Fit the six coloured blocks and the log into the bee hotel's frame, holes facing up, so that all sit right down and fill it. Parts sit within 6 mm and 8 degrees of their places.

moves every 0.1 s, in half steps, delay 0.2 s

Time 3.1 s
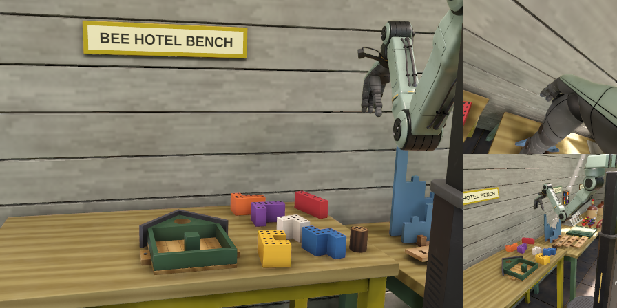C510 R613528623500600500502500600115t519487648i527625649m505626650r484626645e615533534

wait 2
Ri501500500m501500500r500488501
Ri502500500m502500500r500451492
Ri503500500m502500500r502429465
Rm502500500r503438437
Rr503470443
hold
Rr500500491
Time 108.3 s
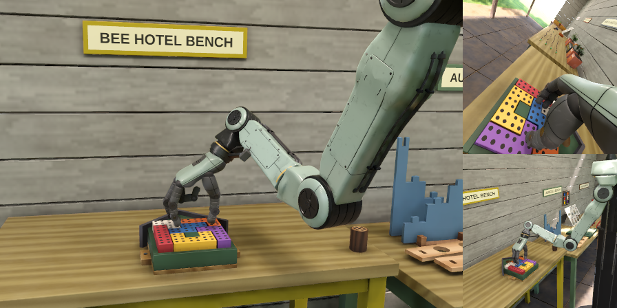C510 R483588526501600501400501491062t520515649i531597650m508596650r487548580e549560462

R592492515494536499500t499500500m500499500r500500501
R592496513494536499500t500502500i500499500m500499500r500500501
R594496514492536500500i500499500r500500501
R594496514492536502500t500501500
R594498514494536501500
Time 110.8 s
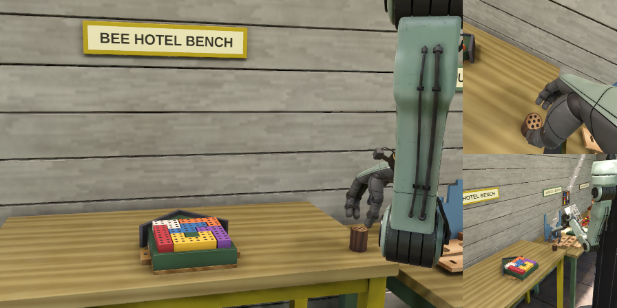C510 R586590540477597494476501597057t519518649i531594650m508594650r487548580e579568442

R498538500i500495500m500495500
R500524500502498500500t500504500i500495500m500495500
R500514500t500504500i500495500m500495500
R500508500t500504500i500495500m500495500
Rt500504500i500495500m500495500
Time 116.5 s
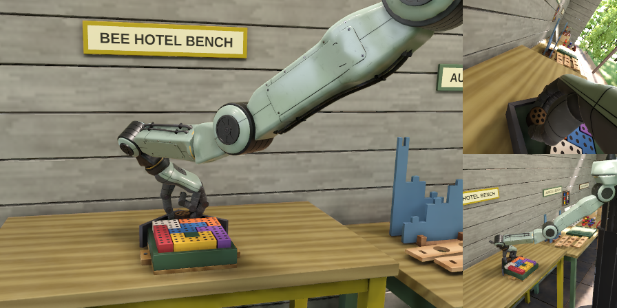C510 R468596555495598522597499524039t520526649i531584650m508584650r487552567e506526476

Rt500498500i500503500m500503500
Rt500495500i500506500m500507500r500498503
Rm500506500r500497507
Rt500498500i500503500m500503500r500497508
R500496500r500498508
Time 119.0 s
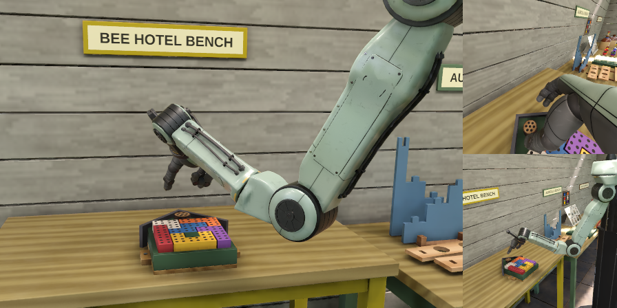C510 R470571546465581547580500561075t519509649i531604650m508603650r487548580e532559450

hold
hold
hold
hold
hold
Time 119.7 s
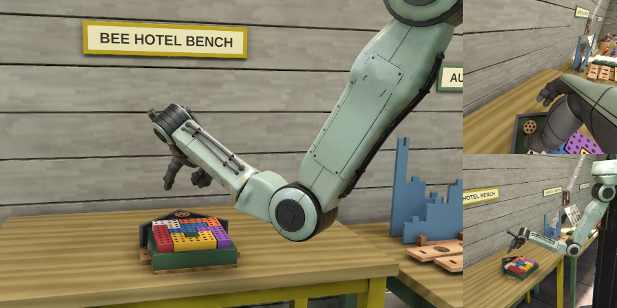C510 R470571546465581547580500561075t519509649i531604650m508603650r487548580e532559450

done
